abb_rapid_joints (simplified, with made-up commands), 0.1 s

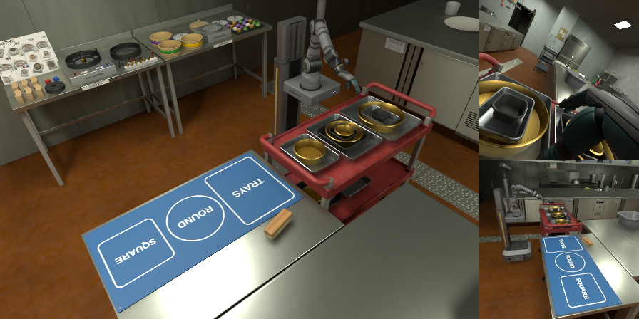R joints 17 0 -14 106 52 33 -46, 518 -158 1028, 36 20 -91, 91 -28 29, 81, tips 13 -10 103, 18 89 104, 3 90 105. Torso joints 436. Base. Camera 1522 -1594 1990, -63 42 -66, 58 81 -5
MoveAbsJ [17.1,0.0,-14.4,106.1,52.4,32.9,-46.0], v10, fine, tool0;
g_MoveTo 80.6;
Set_thumb [12.6,-10.3,103.3];
Set_index [17.8,89.0,104.3];
Set_middle [3.4,89.6,105.3];
Set_torso [435.6];
Set_base [0.0,0.0,0.0];

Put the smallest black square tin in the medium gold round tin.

MoveAbsJ [17.1,0.0,-14.4,106.1,52.4,32.9,-46.1], v300, fine, tool0;
Set_base [32.0,22.9,0.1];
